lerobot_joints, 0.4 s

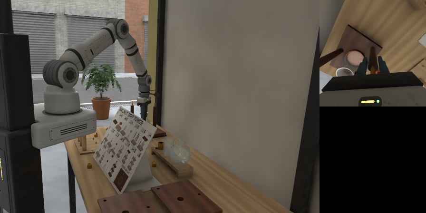R joints -2 54 91 0 35 79, 647 24 869, 0 0 -100, -97 -24 0, 31. Torso joints 599. Base. Camera -591 -984 1293, 79 57 -22, 59 -81 3
{"j1.pos": -2.4, "j2.pos": 53.8, "j3.pos": 91.5, "j4.pos": -0.3, "j5.pos": 34.8, "j6.pos": 78.8, "grip.pos": 28, "t1.pos": 599.1, "forward.pos": 0.0, "left.pos": 0.0, "turn_left.pos": 0.0}

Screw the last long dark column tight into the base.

{"j1.pos": -2.4, "j2.pos": 53.7, "j3.pos": 91.6, "j4.pos": -0.2, "j5.pos": 34.7, "j6.pos": 25.2, "grip.pos": 28, "t1.pos": 599.0, "forward.pos": 0.2, "left.pos": 0.0, "turn_left.pos": 0.0}
